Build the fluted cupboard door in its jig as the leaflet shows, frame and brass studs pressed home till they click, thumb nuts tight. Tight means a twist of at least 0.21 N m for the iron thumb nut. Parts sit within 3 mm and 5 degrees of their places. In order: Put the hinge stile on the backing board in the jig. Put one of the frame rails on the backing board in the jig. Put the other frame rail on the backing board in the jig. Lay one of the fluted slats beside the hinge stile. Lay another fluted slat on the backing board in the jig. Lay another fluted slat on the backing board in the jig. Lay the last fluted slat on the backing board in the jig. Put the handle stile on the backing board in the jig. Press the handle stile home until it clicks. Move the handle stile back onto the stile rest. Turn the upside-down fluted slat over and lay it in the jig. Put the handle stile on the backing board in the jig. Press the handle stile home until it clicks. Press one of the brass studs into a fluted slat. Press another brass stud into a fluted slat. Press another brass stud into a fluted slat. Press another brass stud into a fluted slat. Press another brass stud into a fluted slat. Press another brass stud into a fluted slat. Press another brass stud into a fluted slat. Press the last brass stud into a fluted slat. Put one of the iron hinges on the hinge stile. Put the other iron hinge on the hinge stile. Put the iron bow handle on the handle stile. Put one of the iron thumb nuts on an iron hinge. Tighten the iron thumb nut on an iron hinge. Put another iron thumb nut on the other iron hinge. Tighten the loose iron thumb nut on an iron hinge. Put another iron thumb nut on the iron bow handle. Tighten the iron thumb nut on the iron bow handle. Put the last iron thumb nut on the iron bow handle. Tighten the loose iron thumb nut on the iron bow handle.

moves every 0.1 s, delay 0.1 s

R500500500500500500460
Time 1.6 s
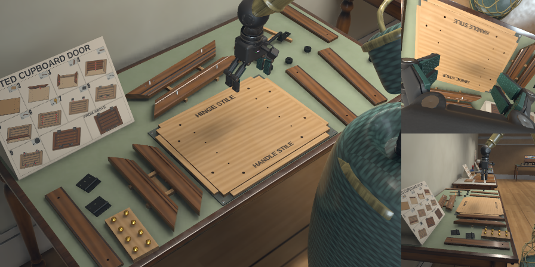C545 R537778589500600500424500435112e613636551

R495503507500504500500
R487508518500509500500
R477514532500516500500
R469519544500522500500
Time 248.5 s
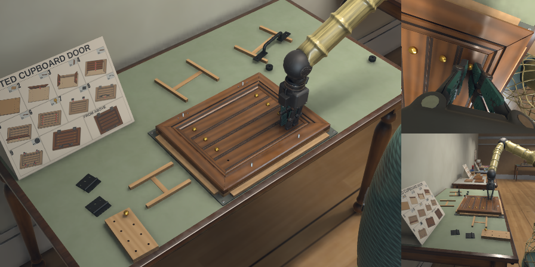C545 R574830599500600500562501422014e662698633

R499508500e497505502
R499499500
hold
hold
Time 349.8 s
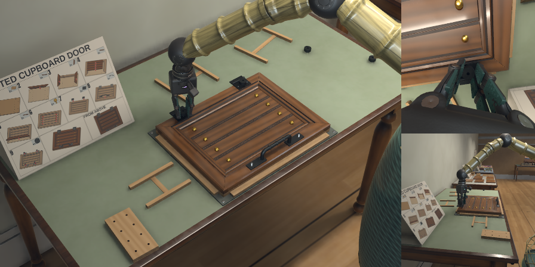C545 R488824606499600500400499499024e581698571

R501500500500555499500e487497477
R501500500500553500500
R501500500500549499500e492500485
R501500500500540499500e496501493
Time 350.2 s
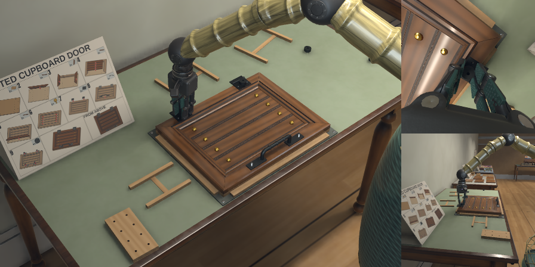C545 R488824606499600500431499572024e576697563

R501500501500522500500
R501500500500507500500
hold
hold
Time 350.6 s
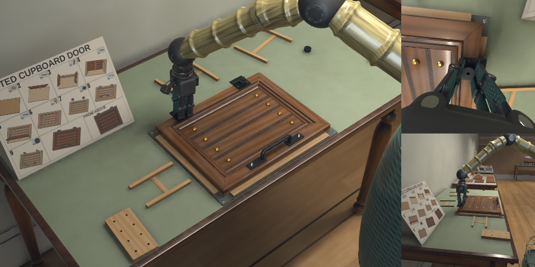C545 R488824606499600500455500589024e576697562

R501500500500499499512e502501505
R501499500500495499500e505501511
R501499500500477500500e511501520
R500500500500458500500
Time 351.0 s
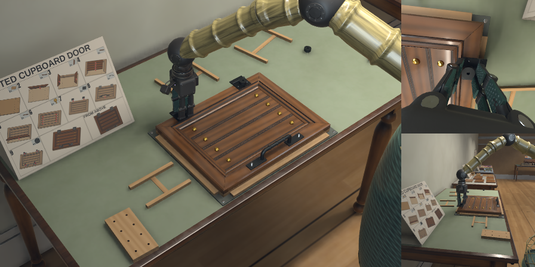C545 R488824606500600500449500586037e578697566

R499500500500448500500
R499500499500446500500e514507526
R500500499500446500500
R501500500499446500500
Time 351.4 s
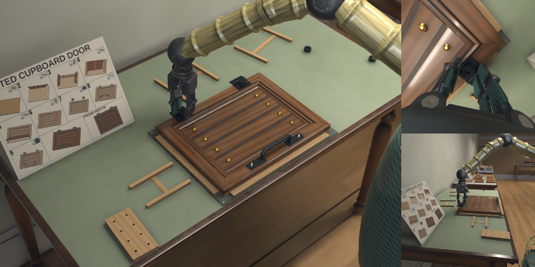C545 R488824606500600500403500525036e584700577

R500499500499446500500
R499500500500446500500
R500501500500449500500e510512519
R500500500500453500500
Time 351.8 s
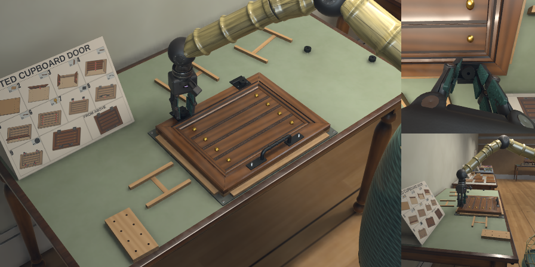C545 R488824606500600500416500446036e589705585

R500500500500453500500
R500500499500449500500
R500500499500447500500
R500500499500446500500
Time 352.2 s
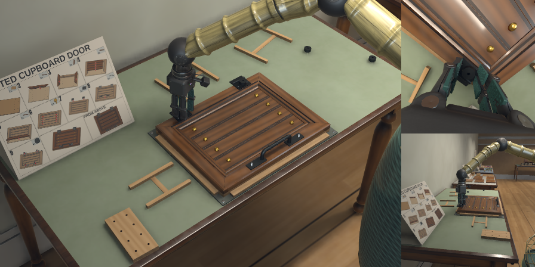C545 R488824606500600500475500403036e592709591

R500500500500445500500
R500500500500446500500e509515515
R500500500500446500500
R500500500500446500500
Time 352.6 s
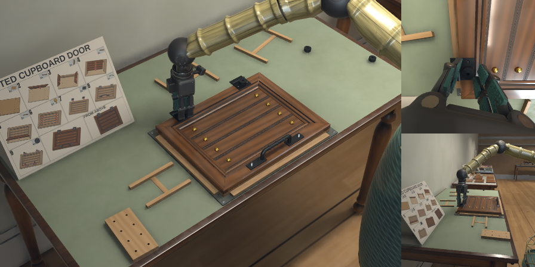C545 R488824606500600500555500416036e596715597

R500500499500447500500e507515512
R500500499500447500500
R500501500500448500500
R500500500500449500500e505513508
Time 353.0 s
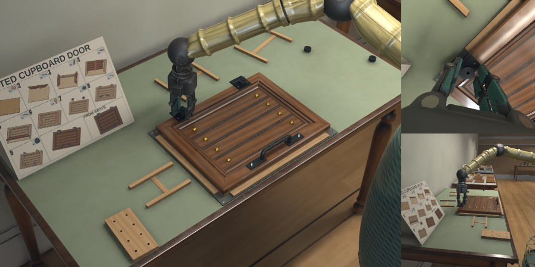C545 R488824606500600500598500483036e599720601

R500499499500449500500
R500500500500448500500
R500500500500455500479e504511506
R500500499500475500500
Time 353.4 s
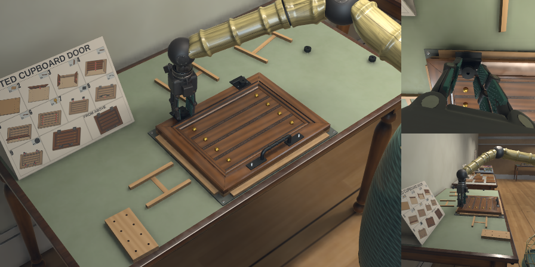C545 R488824606500600500583500556036e601725604

R500501499500500500500e498497498
R500500500500526500500e491482489
R500500500500545500500
R500500500500552500500
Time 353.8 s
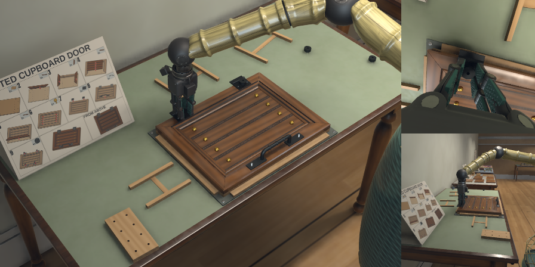C545 R488824606500600500589501545024e599720601

R500501500500553500500e494488491
R500501500500553500500
R500501500500555500500
R500501500500555500500e492487488
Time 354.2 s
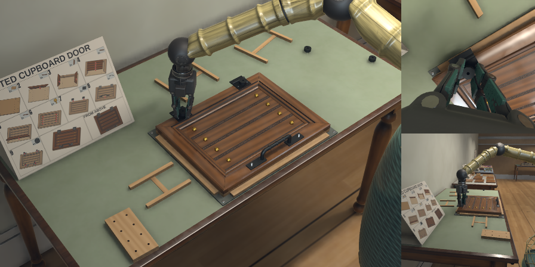C545 R488824606499600499594501466024e596714597

R500501500500555500500
R500501500500554499500
R501501500500554499500e491488485
R501501500500551500500
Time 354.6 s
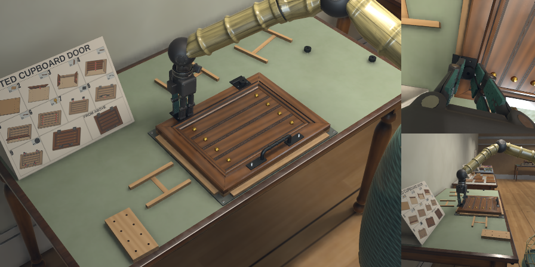C545 R488824606499600499538500408024e592708591

R501501500500546499500e492491487
R501501500500547499500e493494490
R501501500500551499500
R501501500500554499500
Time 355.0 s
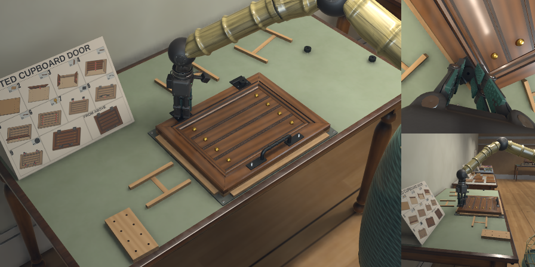C545 R488825606499600500466499406024e589704585

R501501500500554499500e489491481
R501501500500555499500
R501501500500555499500
R501501500500555499500
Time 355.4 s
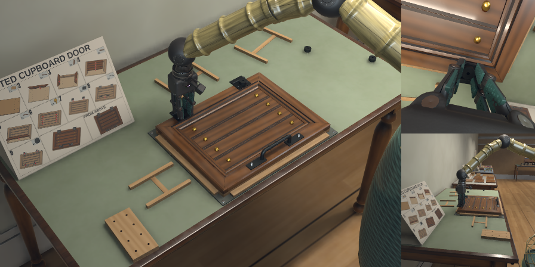C545 R488825606499600499408499462024e583700576

R501501500500555499500e488494478
R501501500501555499500
R501501500501555499500
R500501500500553499500
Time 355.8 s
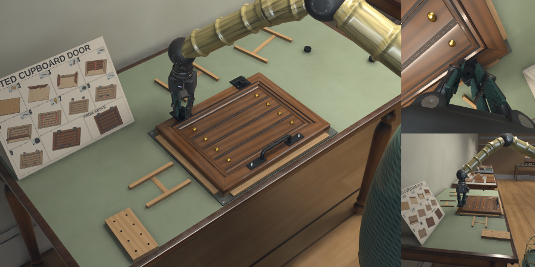C545 R488825606499600500410499543024e578698566

R500501500500549499500e492500484
R500501500500547499500e498501496
R500501500500545499500e500501500
R500501500500545499500e500501500
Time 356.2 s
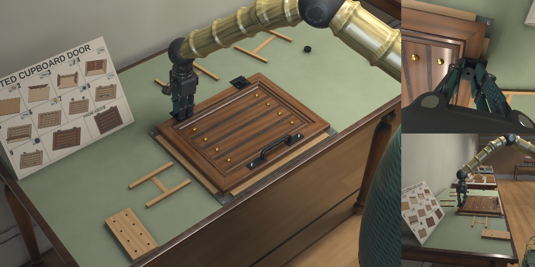C545 R488825606499600500463500593024e576698562

R500501500500532500500e500501501
R500501500500514500500
hold
hold
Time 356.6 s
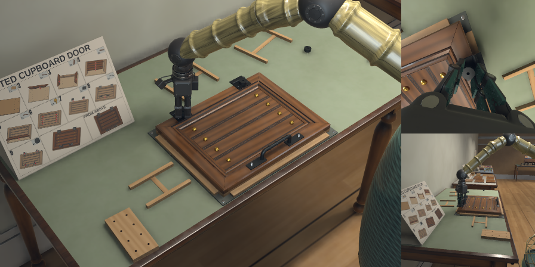C545 R488825606499600500500500600024e576698562

R500500500500498500511
R500499500500494500500
R500499500500476500500
R500500499500456500500e511502520
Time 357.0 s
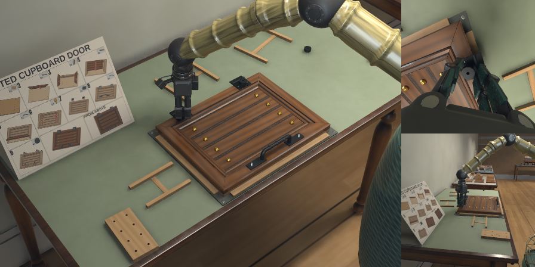C545 R488825606500600500491500600035e577698564

R501500500500446500500
R500500501500445500500
R499499500500445500500e513507525
R500500499500445500500
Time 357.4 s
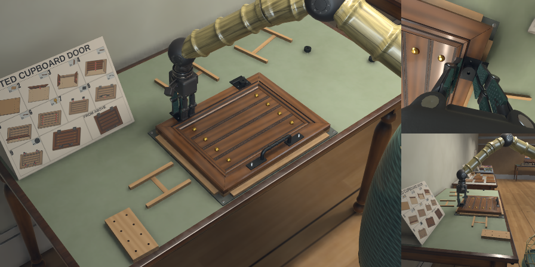C545 R488825606500600500423500563035e582700574

R501500500500445500500
R500500500500445500500e513510523
R499500500500445500500
R500501500500446500500
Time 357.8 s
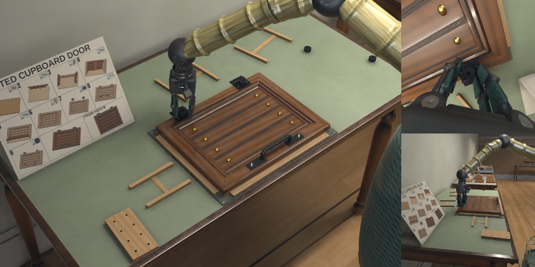C545 R488825606499600500401500485035e588704584

R500500500500445500500e512513520
R500500499500445500500
R500500500500446500500
R500500499500446500500e510513516
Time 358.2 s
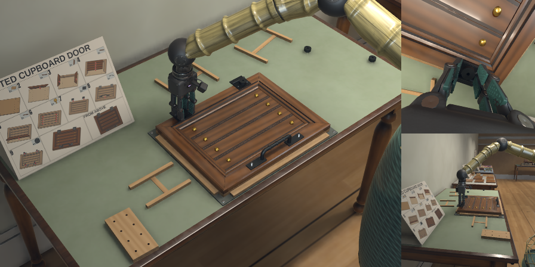C545 R488825606499600500445500417036e592709591

R500500499500445500500
R500500500500446500500
R500500500500446500500e508516514
R500500500500447500500
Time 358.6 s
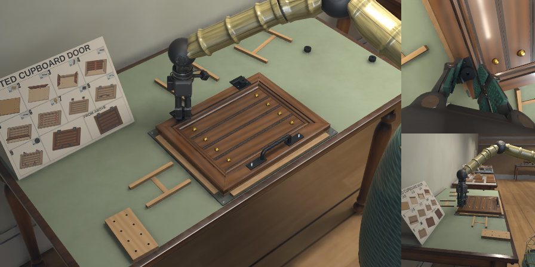C545 R488825606499600500524500403035e596715598

R500501500500447500500
R500500499500448500500e506514510
R500500499500448500500
R500500500500448500500
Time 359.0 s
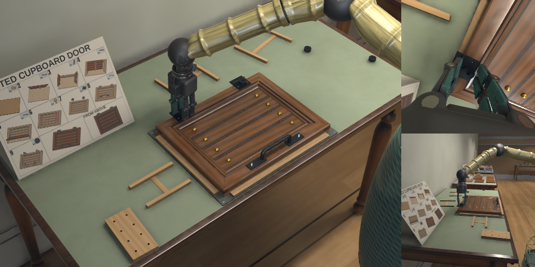C545 R488825606499600500586500449036e599721602

R500500500500447500500e505512507
R500500499500448500500
R500500500500448500500e505513507
R500500500500447500500
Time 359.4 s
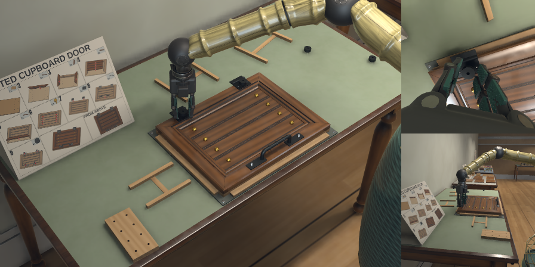C545 R488824606500600499596500526036e601726605

R500500500500460500480
R500499499500482500500
R500500499500508500500e498492496
R500501499500533500500
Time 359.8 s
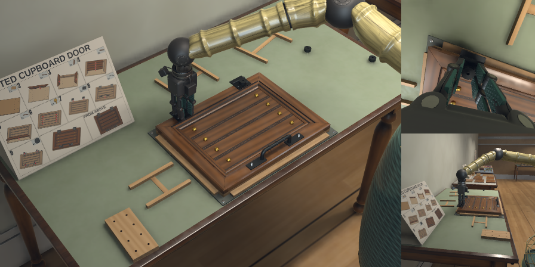C545 R488825606500600499576501565025e601726605

R500501499500549500500
R500501499500553500500
R500501500500552500500
R500501500500552500500
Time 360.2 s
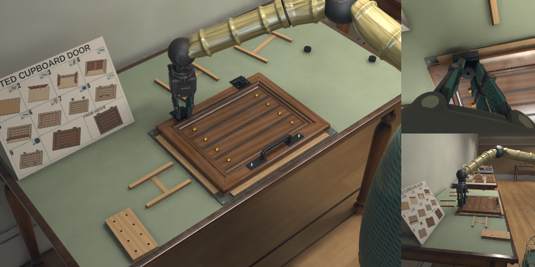C545 R488825606499600499600501500024e598720601

R500502500500552500500e492488490
R500502500500554499500
R500502500500554499500e493489489
R500502499500555499500
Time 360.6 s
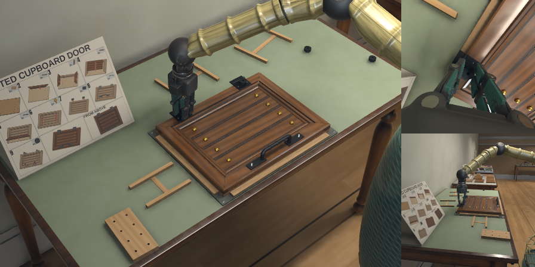C545 R488825606499600499569500428024e596714596

R500502500500555499500
R500502500500555499500e491488485
R500502500500554499500
R500501500500549499500
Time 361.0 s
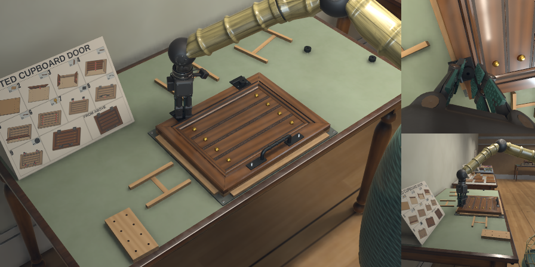C545 R488825606499600500494499400024e592708590

R500501500500546500500e492493489
R500501500500547500500e494495491
R500501500500552499500
R500501500500554499500
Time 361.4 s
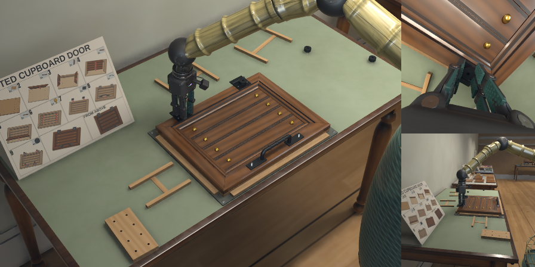C545 R488825606499600500428499430024e588704584

R500501500500555500500e488490481
R500501500500555500500
R501501500500555499500
R500501500501555499500e487494477
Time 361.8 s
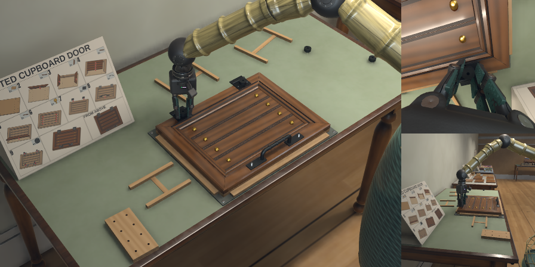C545 R488825606499600499400499507024e583700575

R500501500501554499500
R501501500500555499500
R501501500500555499500
R501501500500552499500e488499477
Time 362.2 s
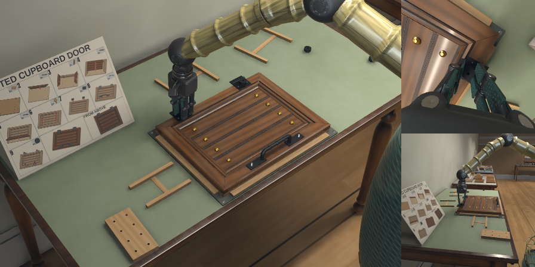C545 R488825606499600499438500578024e577698565

R500501500500548499500e495501491
R501501500500539499500e499501499
R501501500500521499500
hold
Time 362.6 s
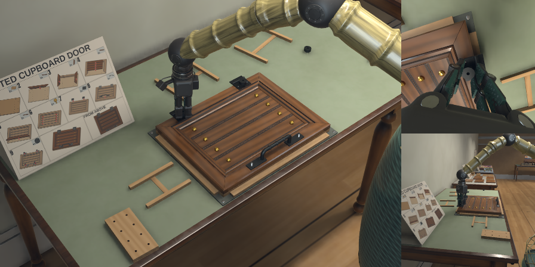C545 R488825606499600500498500600024e576698562

hold
R500500500500499500511
R500500500500495500500
R500500500500475499500
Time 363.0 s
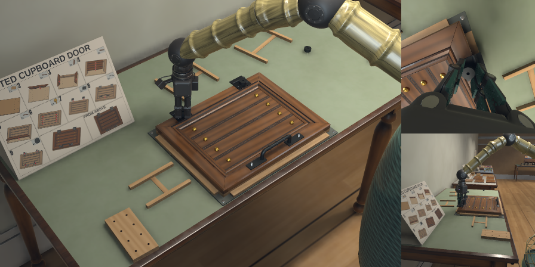C545 R488825606499600500498500600029e576698562

R500500500500455499500e511503521
R500500501500447500500
R500499500500445500500
R500499499500445500500e514506524
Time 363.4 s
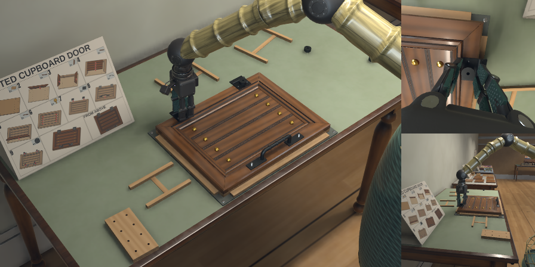C545 R488825606500600500437500578036e580699571

R500500499500446500500
R500501500499446500500
R500500500499445500500
R500500500500445500500e513511523
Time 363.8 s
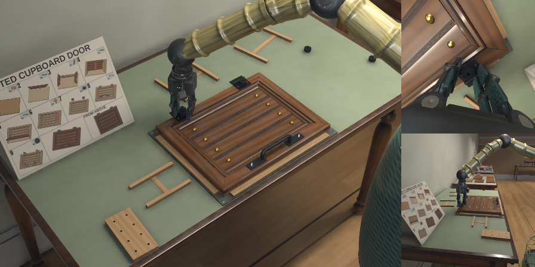C545 R488825606500600500400500506036e586703581

R500500500500445500500
R500500500500445500500
R500500499500446500500e511514519
R500499499500445500500
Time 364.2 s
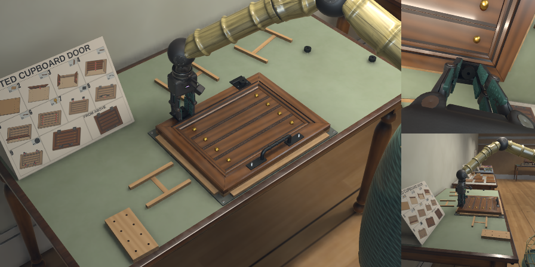C545 R488825606500600500429500430036e591708590

R500500500499445500500
R500500500500445500500
R500501500500445500500e510515515
R500500500500445500500
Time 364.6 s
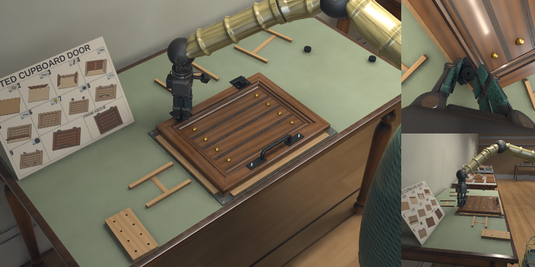C545 R488825606500600500504500400036e595714596

R500500500500445500500
R500500499500446500500e507514511
R500500499500448500500
R500501500500448500500
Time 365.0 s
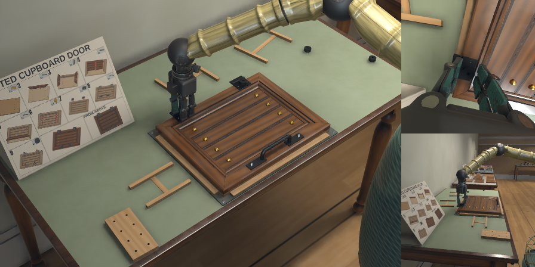C545 R488825606500600500576500435036e598720601

R500500500500448500500e506514509
R500500499500448500500
R500501500500447500500
R500500500500448500500e506512507
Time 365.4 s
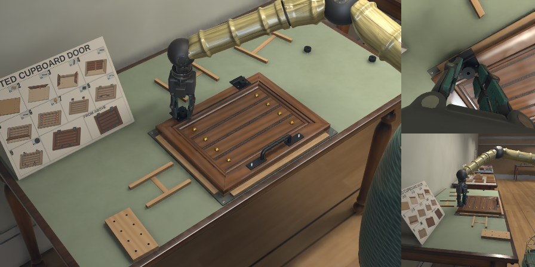C545 R488825606500600500600500509036e600725604

R500500499500448500479
R500500500500462500500
R499499500500484500500
R500500499500511500500e497490495
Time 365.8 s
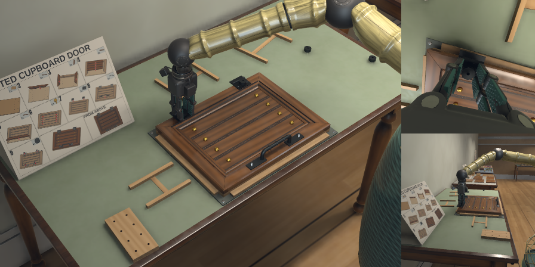C545 R488825606500600500575500566025e602728605

R500500499500535500500
R500500499500549500500
R500500500500553500500
R500500500500553500500
